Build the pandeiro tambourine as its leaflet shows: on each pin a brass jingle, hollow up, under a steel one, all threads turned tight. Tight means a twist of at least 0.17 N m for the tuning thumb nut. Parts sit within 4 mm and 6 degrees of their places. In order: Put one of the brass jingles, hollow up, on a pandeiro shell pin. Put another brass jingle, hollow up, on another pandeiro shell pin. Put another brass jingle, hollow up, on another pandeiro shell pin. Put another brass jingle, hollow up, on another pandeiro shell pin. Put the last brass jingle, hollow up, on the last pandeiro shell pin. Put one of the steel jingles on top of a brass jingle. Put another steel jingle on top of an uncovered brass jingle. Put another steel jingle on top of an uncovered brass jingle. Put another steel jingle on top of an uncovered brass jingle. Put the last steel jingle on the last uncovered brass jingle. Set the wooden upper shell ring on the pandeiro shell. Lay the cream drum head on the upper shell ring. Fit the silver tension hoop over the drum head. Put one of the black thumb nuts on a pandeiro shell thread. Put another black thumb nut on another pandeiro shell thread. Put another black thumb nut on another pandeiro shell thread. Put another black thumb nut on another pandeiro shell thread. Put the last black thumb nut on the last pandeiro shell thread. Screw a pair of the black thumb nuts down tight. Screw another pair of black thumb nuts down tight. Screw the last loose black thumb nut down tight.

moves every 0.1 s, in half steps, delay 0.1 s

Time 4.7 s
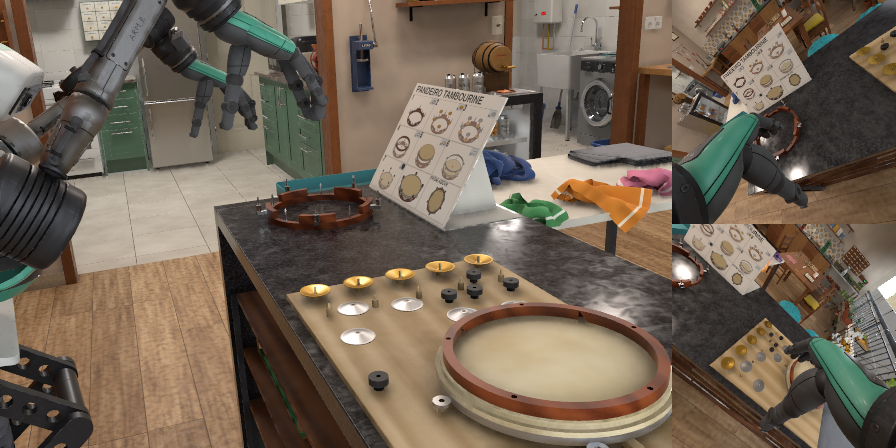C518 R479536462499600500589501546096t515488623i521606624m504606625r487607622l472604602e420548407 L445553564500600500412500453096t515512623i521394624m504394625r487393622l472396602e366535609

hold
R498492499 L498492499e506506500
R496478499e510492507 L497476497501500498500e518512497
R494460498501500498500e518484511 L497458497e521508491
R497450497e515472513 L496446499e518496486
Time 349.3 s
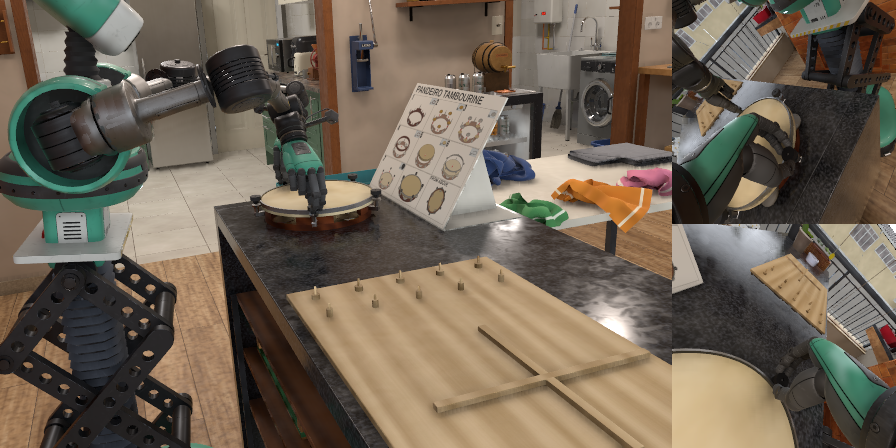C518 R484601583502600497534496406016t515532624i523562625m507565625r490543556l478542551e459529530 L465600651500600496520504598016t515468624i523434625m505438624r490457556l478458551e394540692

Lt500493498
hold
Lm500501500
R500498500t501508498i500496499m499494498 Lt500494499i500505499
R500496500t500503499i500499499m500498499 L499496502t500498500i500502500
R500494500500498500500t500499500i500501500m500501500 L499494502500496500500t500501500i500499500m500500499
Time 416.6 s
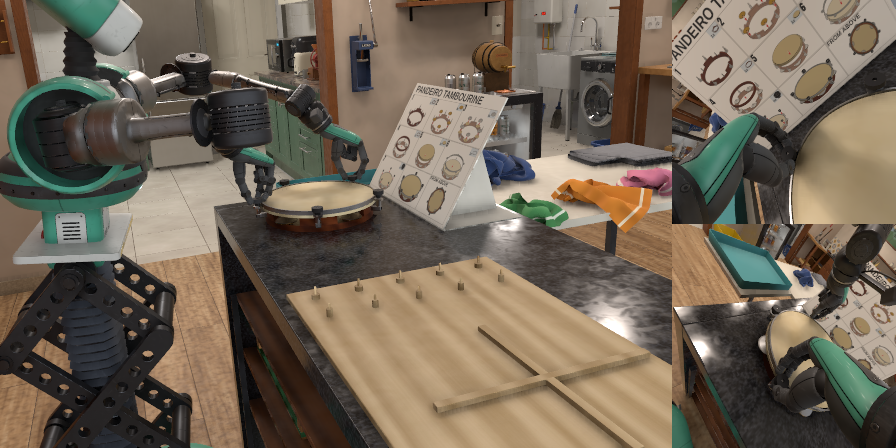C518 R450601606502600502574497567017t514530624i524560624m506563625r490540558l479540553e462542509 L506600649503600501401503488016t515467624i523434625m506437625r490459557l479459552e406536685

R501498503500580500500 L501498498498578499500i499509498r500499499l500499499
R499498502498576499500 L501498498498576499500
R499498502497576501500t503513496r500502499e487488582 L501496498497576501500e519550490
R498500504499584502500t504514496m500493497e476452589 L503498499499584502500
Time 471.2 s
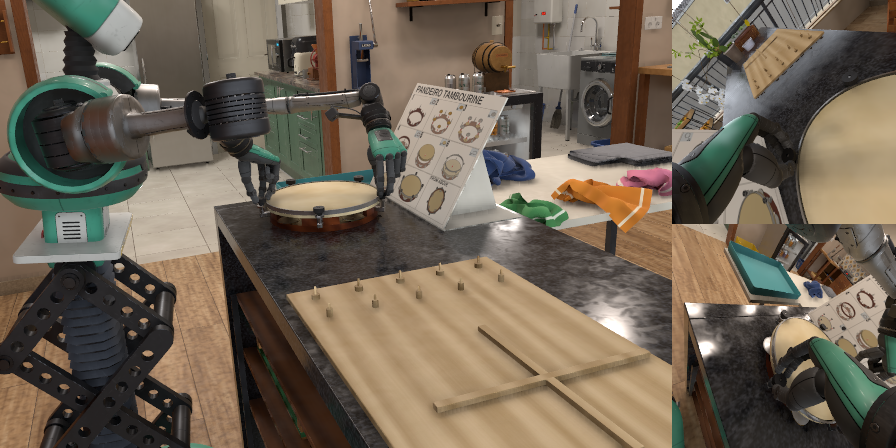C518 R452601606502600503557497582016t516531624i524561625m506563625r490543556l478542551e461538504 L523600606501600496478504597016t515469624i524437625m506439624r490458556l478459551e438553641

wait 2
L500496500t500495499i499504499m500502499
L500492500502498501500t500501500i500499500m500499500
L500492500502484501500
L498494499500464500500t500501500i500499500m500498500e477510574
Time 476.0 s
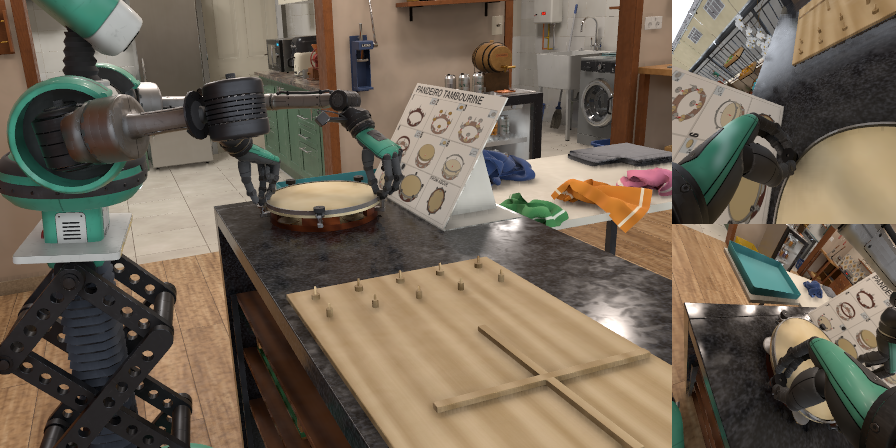C518 R452601606502600503557497582016t515531624i524561625m506563625r490543556l478542551e461538504 L523600607502600498432503573016t516469624i524437625m505438625r490459557l479460552e430553661

L503498499500560500500
L503498499499554502500
L501498498499548502500t499486496r500499499l500499499
L499498497500530500500
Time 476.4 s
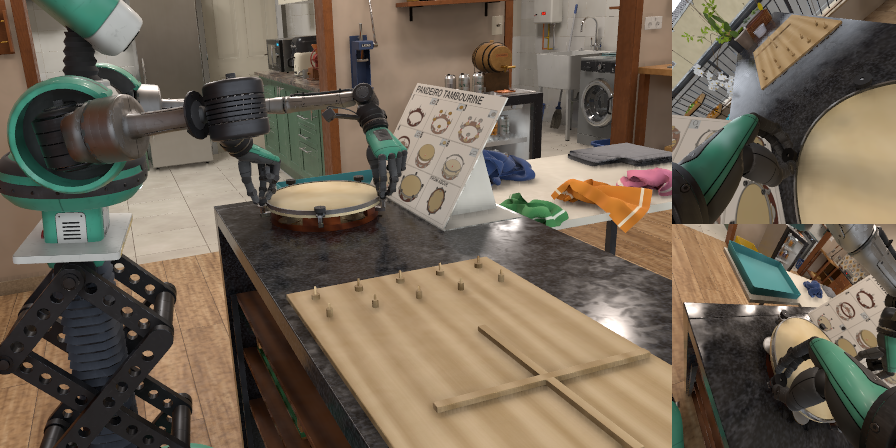C518 R452601606502600503557497582016t515531624i524561625m506564625r490543556l478542551e461538504 L523600607501600497469504595016t516469624i524437625m506438625r490458557l478459552e436555648

hold
hold
Lt498487496i498507498
L500496500t499494498i499503499m500503499
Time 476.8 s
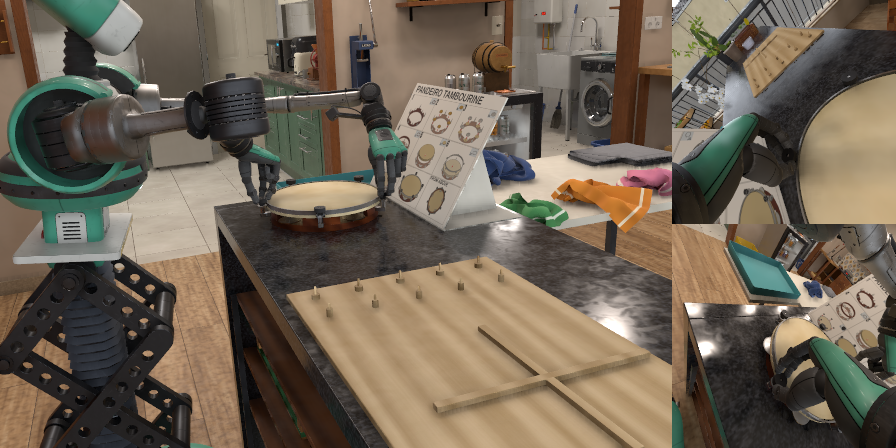C518 R452601606502600503557497582016t515531624i524561625m506564625r490543556l478542551e461538504 L523600607501600497478504597016t516469624i524437625m505438625r490457556l478458551e438553640

L500494500500498500500t501500500i501500500m500499500
L500494500500484500500t500501500i500499500
L498494499500464500500t500501500i500498500m500498500e479508571
L497496501500442500500t500501500i499498500m500497500
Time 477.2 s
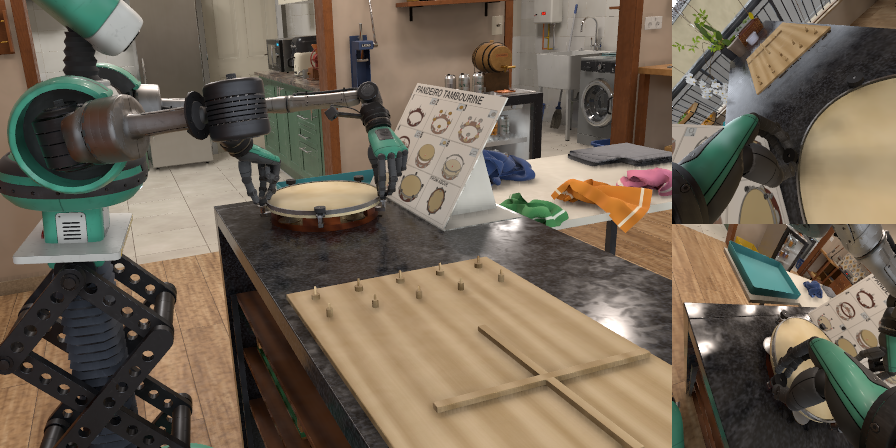C518 R452601606502600503557497582016t515532624i524561625m506564625r490543556l478542551e461538504 L523600607501600497469503595020t516471625i525436626m505437625r490457556l478458551e437553643

L496498500497424501500t500503500i500497500m500496500
L495500497497416501500t500507500i500493500m500492500r500502503l500501501e465482572
L496498495498416499500t499506500r500502506l501502505
L496500495498418499500i499496500r500502506l500502504
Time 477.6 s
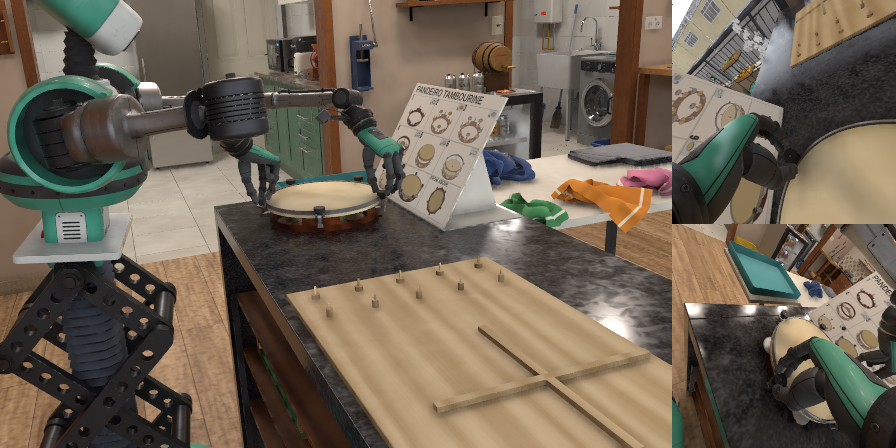C518 R452601606502600503557497582016t515531624i524561625m506564625r490543556l478542551e461538503 L523599607502600498423503564030t516476625i524430626m506431625r490459558l478459551e430552661

L496500495499416502500m501499500r500500503l501502506e498496504
L497498496499410502500r500500502e509512484
L499498497500404500500r500500502l501500504
L501498498500400500500r500500502l500500502
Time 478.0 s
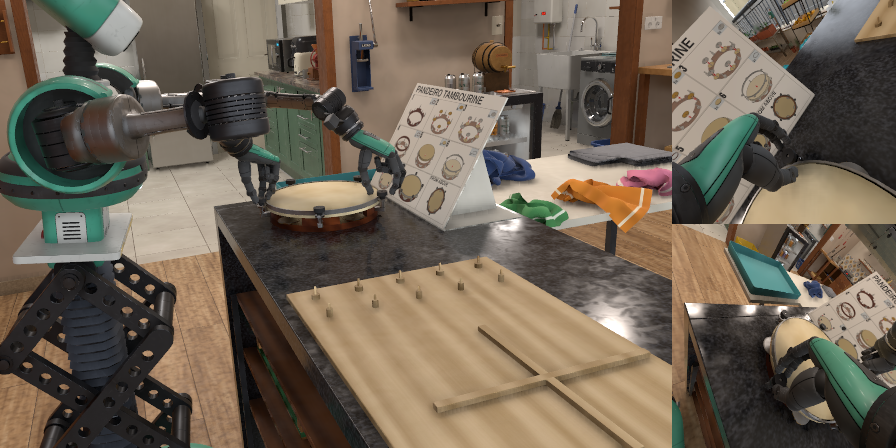C518 R452601606502600503557497582016t515531624i524561625m506564625r490543556l478542551e461538504 L522599607503600499400503505035t515478625i523428626m506428625r490460563l479461558e429550663

L501500498500396500500r500500502
L501498498502394501500r500500502e539494405
L499500497501394503500
L497498496501398503500e529492377
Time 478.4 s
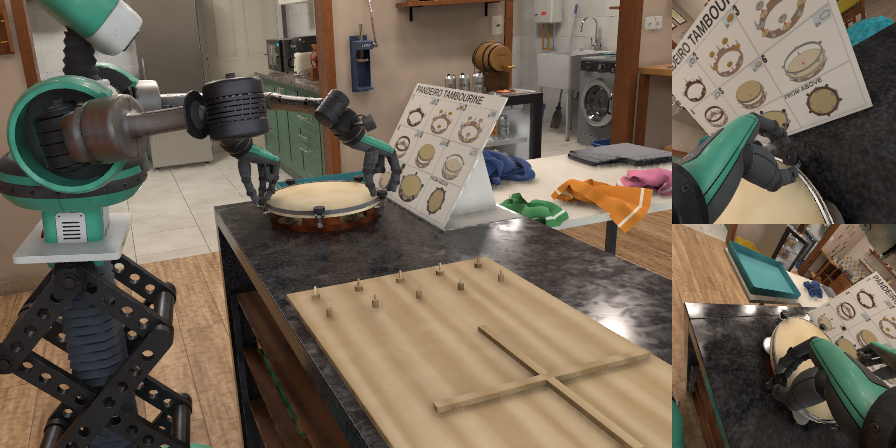C518 R452601606502600503557497582016t515531624i524561625m506564625r490543556l478542551e461538504 L523599607503600501424503435035t515478625i523428626m507428625r490460565l478461560e436549648

L495500497503430504500
L496498498504470502500
hold
L497500501
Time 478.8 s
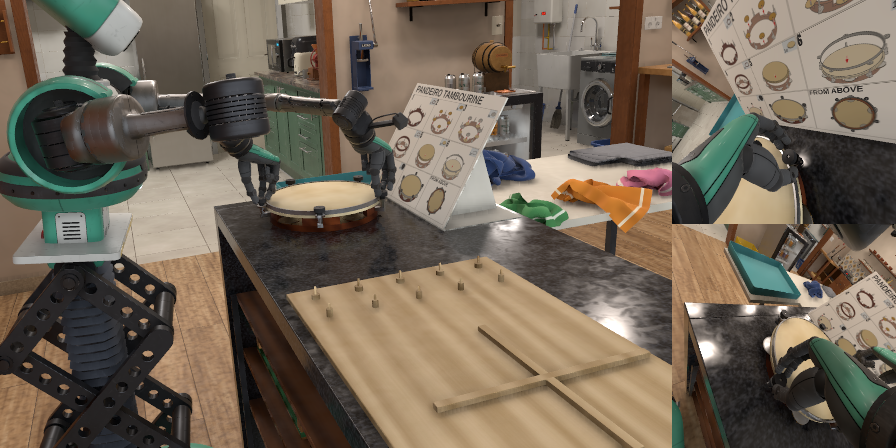C518 R452601606502600503557497582016t515531624i524561625m506564625r490543556l478542551e461538504 L523599606502600503457504410035t515478625i523428626m507428625r490460566l478461560e440548631

hold
hold
hold
L498500499
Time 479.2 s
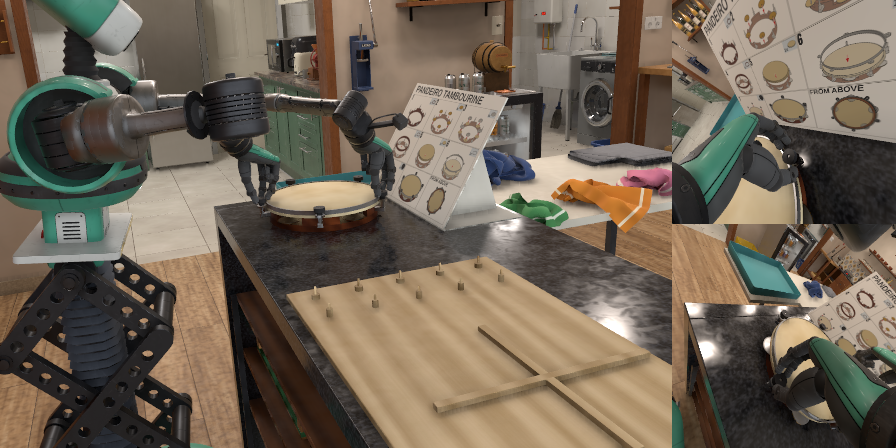C518 R452601606502600503557497582016t515531624i524561625m506564625r490543556l478542551e461538504 L522599606502600503457504410035t515478625i523428626m507428625r490460566l478461560e440549630

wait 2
L498502499t500497500i500503500m500502500
L498504499t500492500i500508500m500508500
L498502499498502499500t500494500i500506500m500506500
L498500499498506499500t500494499i500503499m500503499r500500499l501500499
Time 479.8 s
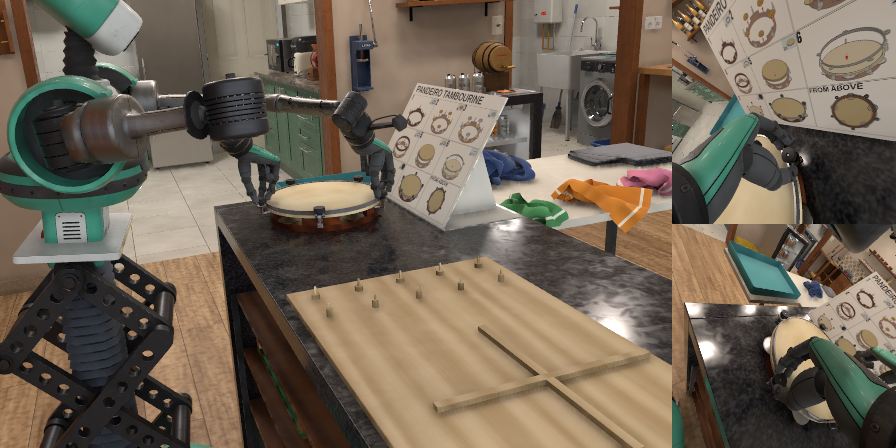C518 R452601606502600503557497582016t515531624i524561625m506564625r490543556l478542551e461538504 L522600606501600503456504410029t515475625i524431626m507431626r490460566l478461560e440549630

L498500499500518500500t501490497i499504498m500504498r500500497l501499498
L500500500500536500500t501487496i499507498m499506498l501500497
L500498500500564500500r500500497l501500497e484492578
L499498502500588500500t500490497m500506498r500500497l501500498
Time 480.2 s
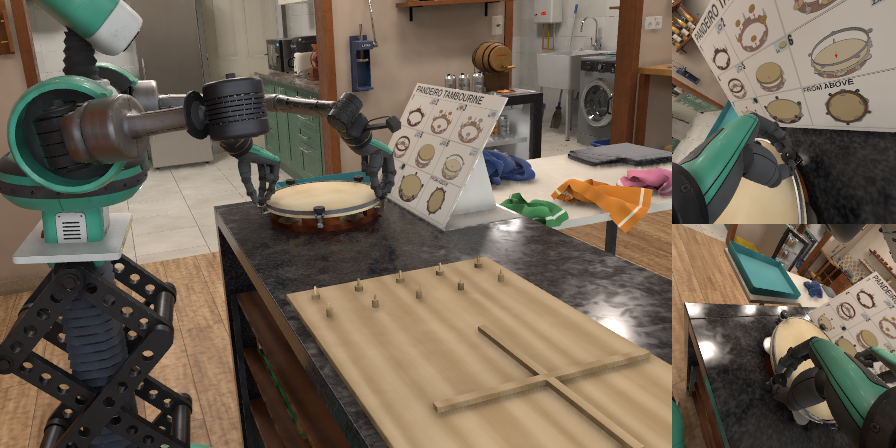C518 R452601606502600503557497582016t515531624i524561625m506564625r490543556l478542551e461538504 L522600606502600503444503417018t516468623i523435625m506435625r490460563l479461558e439549636

L499498502500600500500t500489497i500506499r500500497l500500498
L499500502498604499500r500500497l500500498e464502590
L499500502498604499500l500500498
L499498502498602499500r500499497l500499498
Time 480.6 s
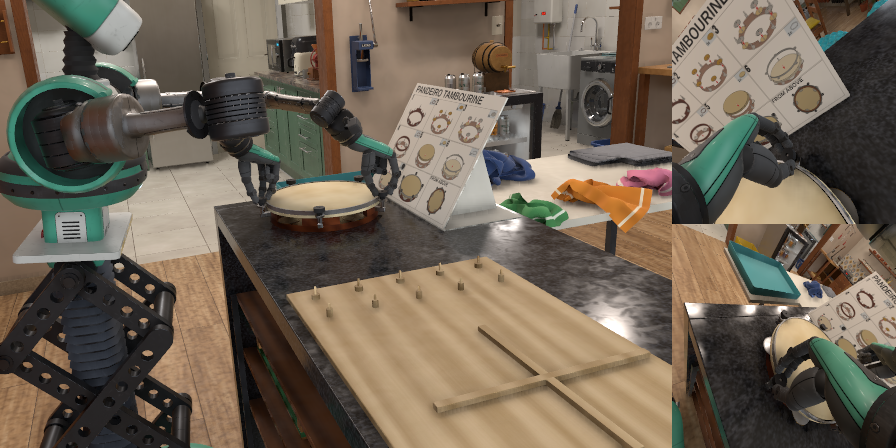C518 R452601606502600503557496582016t515531624i524561625m506564625r490543556l478542551e461538504 L522600606503600501404503473017t516468624i524436625m506436625r490460560l479461555e433548656

L500498500498594499500e482508533
Ri498493498 L502500501498586499500
L504498502498584499500m500506498r500499499l500499498
L504498502500584500500
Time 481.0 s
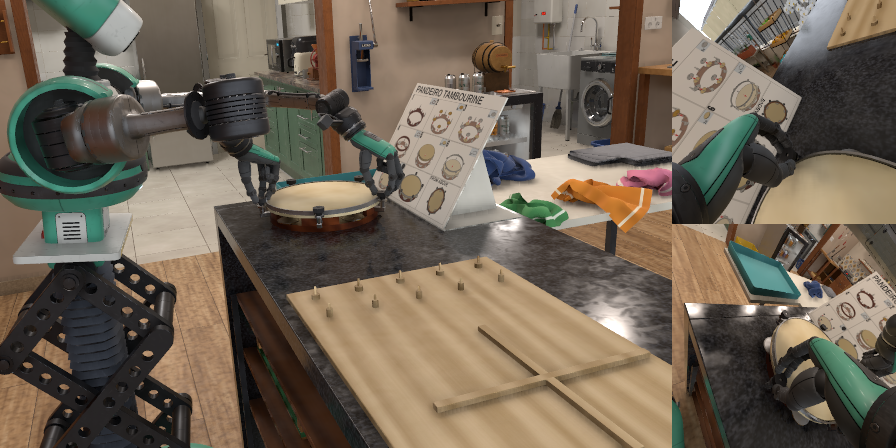C518 R452601606502600503557497582016t515531624i524561625m506564625r490543556l478542551e461538504 L522600606503600499409503542017t516468624i524436625m506436625r490459557l479460553e429550664

L504498502500582500500
L502498501497572501500r499499499l500499499
L502498501497562501500
L502500501500556500500
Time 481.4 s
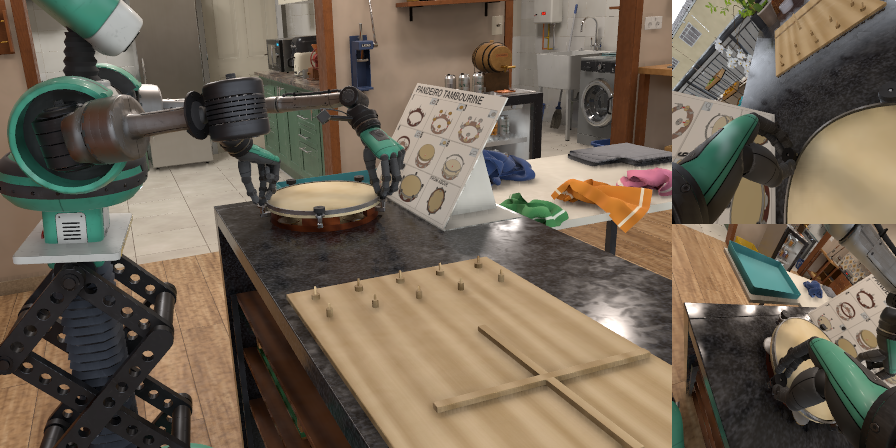C518 R452601606502600503557497582016t515531624i524561625m506564625r490543556l478542551e461538504 L523600607502600497448503585017t516468624i524436625m506436625r490458557l478459551e433555656

L500498500500544500500
L498498499500524500500
hold
hold
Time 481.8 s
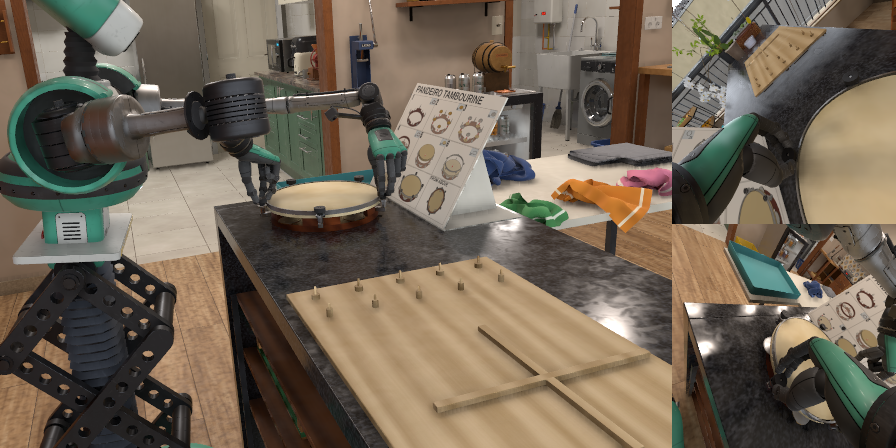C518 R452601606502600503557497582016t515531624i524561625m506564625r490543556l478542551e461538504 L523600607501600496477504597017t516468624i524436625m506436625r490458556l478458550e438554642

hold
hold
L498498499
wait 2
L497494501t499494498i499503499m500503499
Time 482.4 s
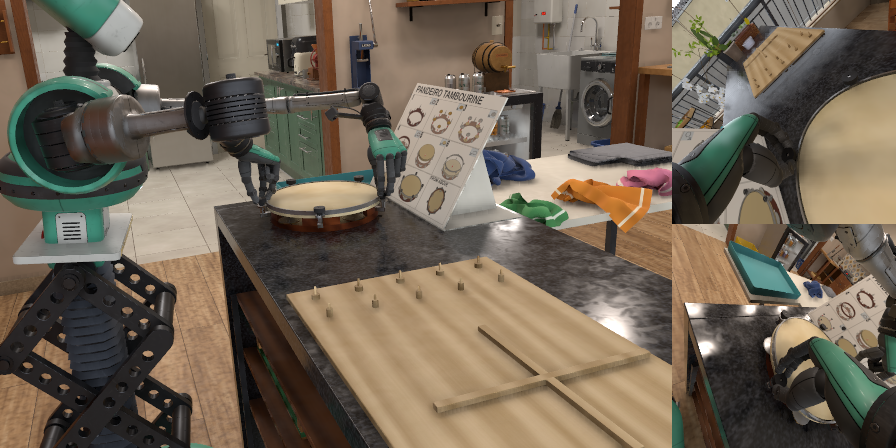C518 R452601606502600503557497582016t515531624i524561625m506564625r490543556l478542551e461538504 L523600607501600497477504597017t516468624i524436625m506436625r490458556l478458550e438553642

L498492499500498500500t500499500i500501500m500501500
L500492500500484500500t500501500i500499500m500499500
L500494500500464500500t500501500i500498500m500498500e479506564
L497498501500440500500t500502500i500497500m500497500
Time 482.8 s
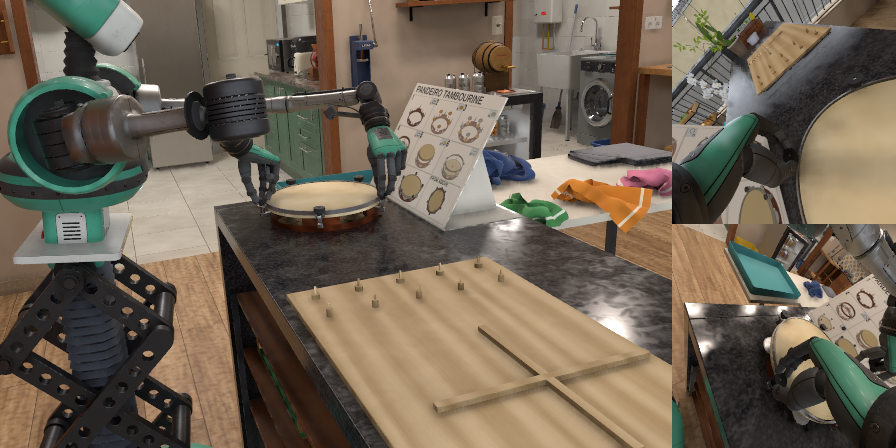C518 R452601606502600503557497582016t515531624i524561625m506564625r490543556l478542551e461538504 L523599607501600497469503595019t516469624i524435625m506435625r490458556l478458550e437554645

L496500500499422502500t500503500i500497500m500497500
L495500497497414501500t500507500i500494500m500495500r500502502l500501501
L496498495498416499500t499507500r500502506l501502505e478468545
L496500495498418499500m500497500l500502504
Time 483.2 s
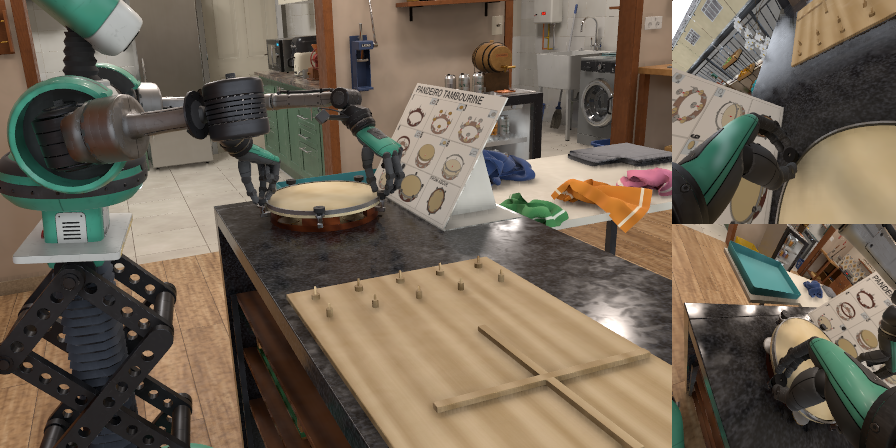C518 R452601606502600503557497582016t515531624i523561625m506564625r490543556l478542551e461538503 L523599607502600498422503563029t516474624i524430625m506430625r490459557l478459551e430553661

L497498496498416499500l501501506
L499500497499414502500m500499500r500500502
L499498497499408502500r500500502l501501504
L499498497500400500500r500500502l500500502
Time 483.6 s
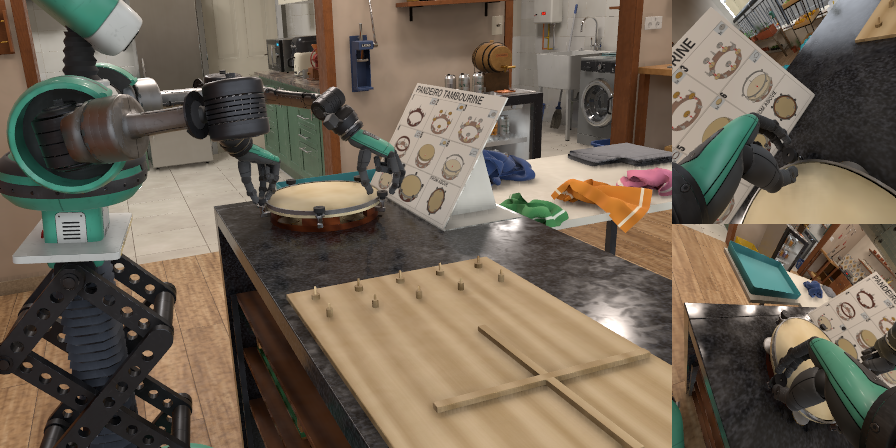C518 R452601606502600503557497582016t515531624i523561625m506564625r490543556l478542551e461538504 L522599607503600499400503505035t515478624i524428625m506428625r490460563l479461558e429547663

L501498498502396501500r500500502
L501498498502396501500r500500502
L499498497502396501500
L497500496502398501500e529504377
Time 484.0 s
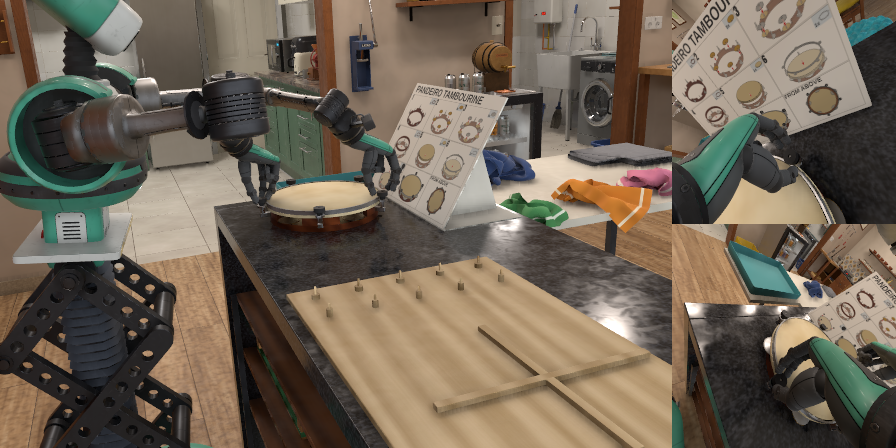C518 R452601606502600503557497582016t515531624i523561625m506564625r490543556l478542551e461538504 L522599606503600501424503435035t515478624i524428625m506428625r490460565l478461559e436546649

L496500495501428503500
hold
hold
hold
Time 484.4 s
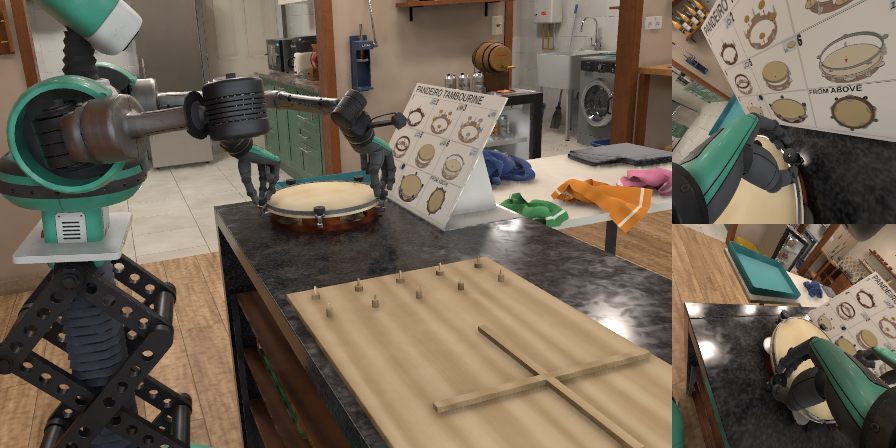C518 R452601606502600503557496582016t515531624i524561625m506564625r490543556l478542551e461538504 L522599606502600503456503410035t515478624i524428625m506428625r490460566l478461559e440547631

hold
hold
hold
L500500500
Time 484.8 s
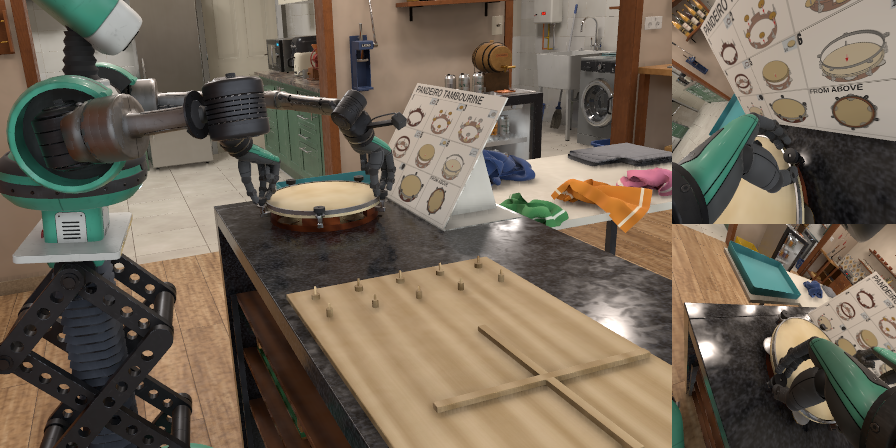C518 R452601606502600503557497582016t515531624i523561625m506564625r490543556l478542551e461538504 L522599606501600503456503410035t515478624i524428625m506428625r490460566l478461559e440547631

hold
L500500500
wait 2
L501504498t500497500i500505500m500504500
L501506498t500491500i500510500m500510500
Lt500499500i499501500m500501500
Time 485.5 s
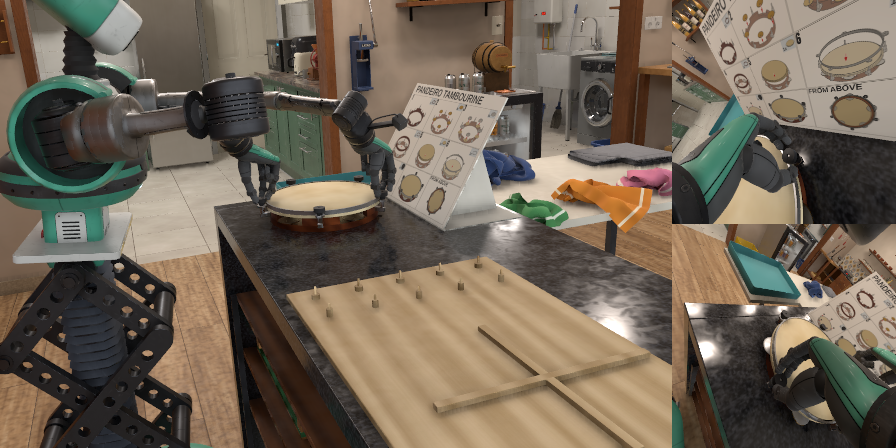C518 R452601606502600503557497582016t515531624i523561625m506564625r490543556l478542551e461538504 L522600606501600503456503410031t515476624i524430626m506430625r490460566l478461559e440547630

L498500499500504500500t500494499i499503499m500503499r500500499l501500499
L498500499500518500500t500498500i500505500m500501500r500500501l501500500
L499500502500536500500i500505500m500500501
L499500502500564500500t500498501i500499500m500499500r500500501
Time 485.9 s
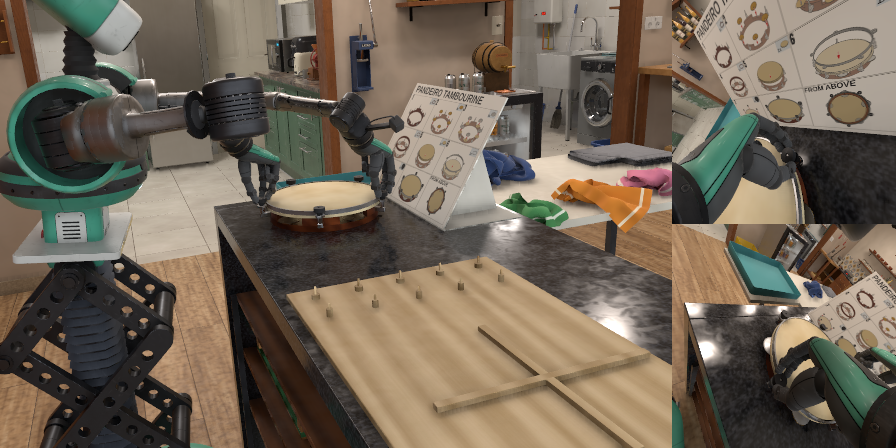C518 R452601606502600503557496582016t515531624i523561625m506564625r490543556l478542551e461538504 L522600606502600503448503415021t515471624i524436626m506434625r490460566l479461559e440547632

L499500502498590499500t500497501e475492603
L497498501498600499500t499500500i500502500m500502500
L496498503500602500500t500495498i500506499m500504499r500500499
L498500504498604499500t500490496i499508498m500507498r500500497l500500497e466508575
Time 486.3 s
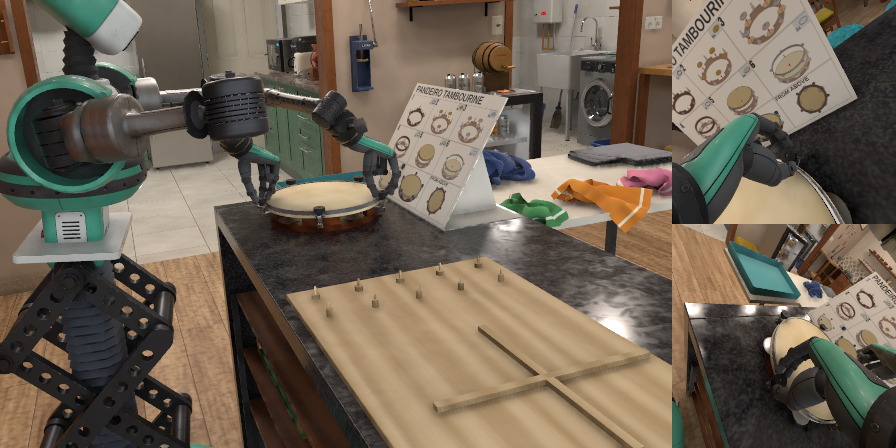C518 R452601606502600503557496582016t515531624i523561625m506564625r490543556l478542551e461538504 L522600606503600502407503464020t515470625i524435626m506434625r490460566l479461559e435546651

L499500502498602499500t501488496i499508498m500507498
L501498503498594499500r500500497e481508535
L501498503498588499500t500489497i499508498r500500497l501499498
L501498503498584499500l501499498
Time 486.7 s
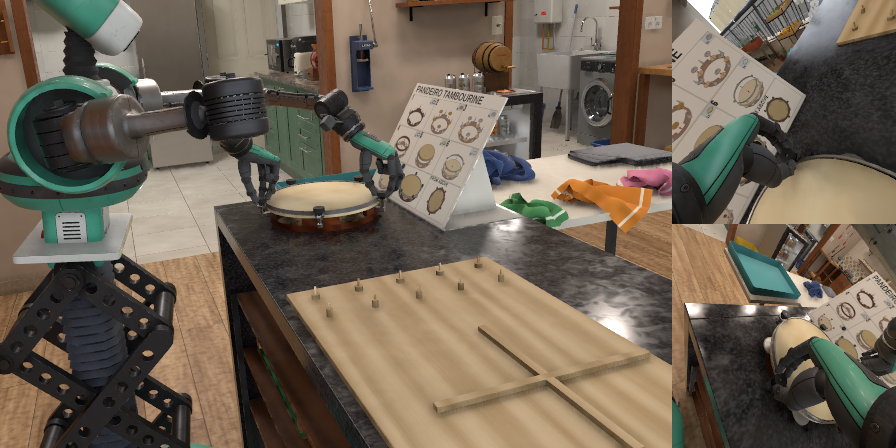C518 R452601606502600503557497582016t515531624i523561625m506564625r490543556l478542551e461538504 L522600606503600500406503535017t516468624i524437625m507436625r490460563l479460556e429548663

L503498504498582499500r500500497l501499498
L504498502498580499500r500500497l500500498
L502498501498572499500
L502498501497562501500i498506498r500499497l500500498
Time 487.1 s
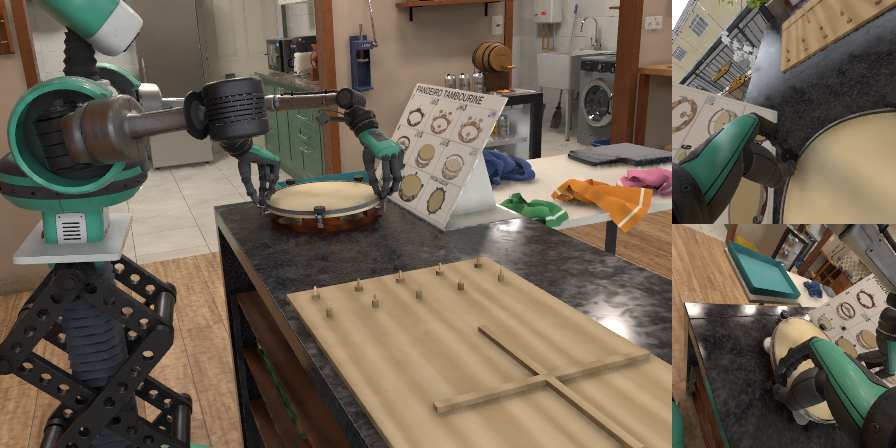C518 R452601606502600503557497582016t515531624i523561625m506564625r490543556l478542551e461538504 L523600607502600498442503582017t516469624i524438625m507436625r490460559l479460554e431554659

L502498501500556500500
L500498500500546500500
L498498499500526500500t499488496i499507498r500499499l500499499
hold
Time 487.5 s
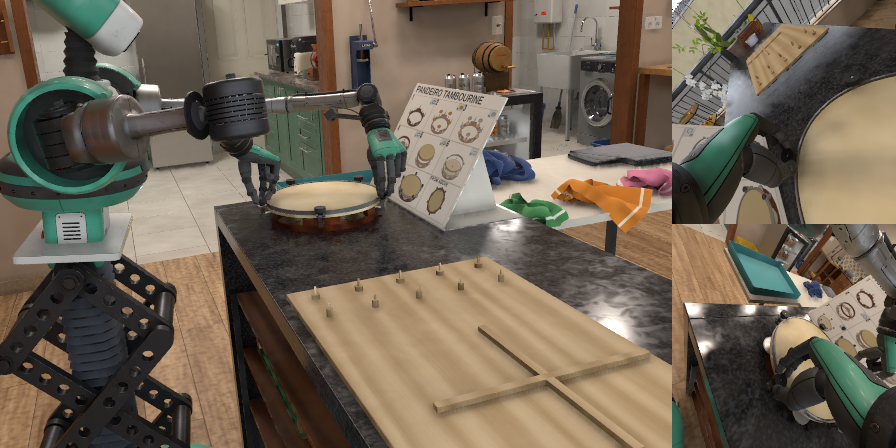C518 R452601606502600503557497582016t515531624i523561625m506564625r490543556l478542551e461538504 L523601607501600496476504597017t517469624i523438625m507436625r490459557l479459552e437554644

hold
Lr499498499
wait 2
L498496499
hold
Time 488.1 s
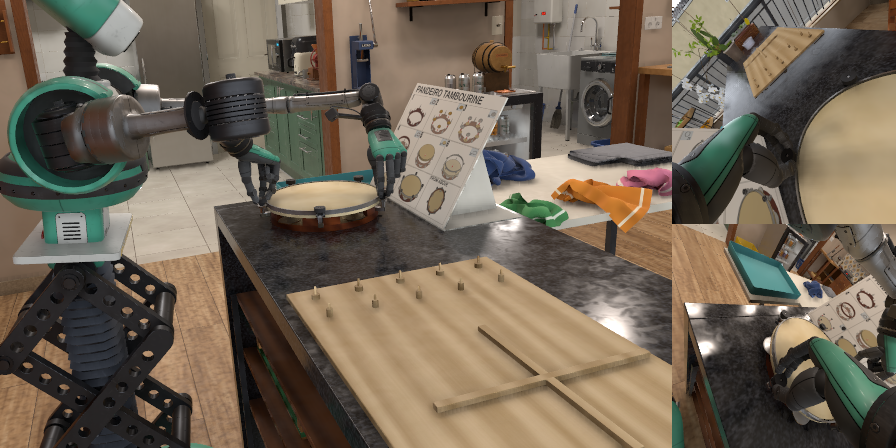C518 R452601606502600503557497582016t515531624i523561625m506564625r490543556l478542551e461538504 L523601607501600496477504597017t516469624i524438625m507436625r490457556l478458551e438553642

hold
L500494500t498490497i499506498m500504498
L500492500500498500500t499496499i500502499m500502499
L498492499500484500500t500501500i500499500m500499500
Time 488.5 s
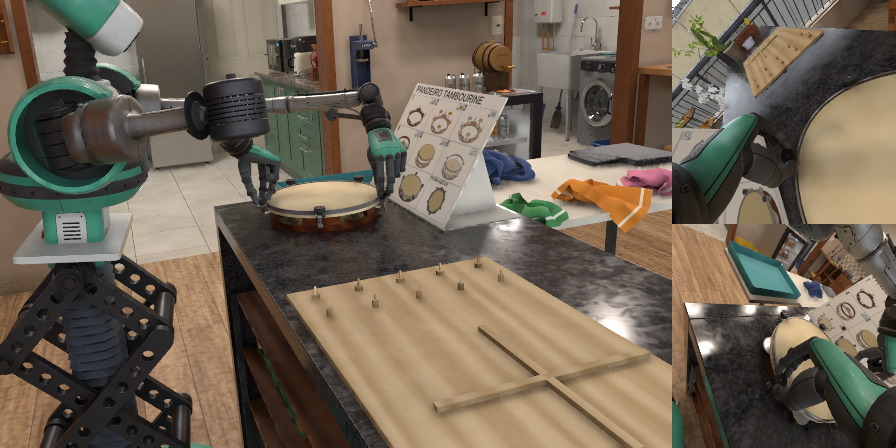C518 R452601606502600503557497582016t515531624i523561625m506564625r490543556l478542551e461538504 L523600607501600496477504597017t516469624i524438625m507436625r490457556l478458551e438553642

L498494499500464500500t500501500e479504566
L497496501500440500500t500501500i500498500m500498500
L496498500500422500500t500502500i500498500m500498500
L495500497497414501500t500504500i500495500m500495500
